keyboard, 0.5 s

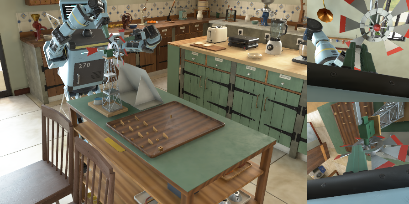R -273 333 1763, 35 83 -44, -52 56 64, 0. L -181 377 1858, -82 14 -56, 54 -15 -83, 12. Base. Camera 1692, 0 40 92, 100 1 0

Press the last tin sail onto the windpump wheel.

L> a16 f1 s53 i2 q4 j10 x12
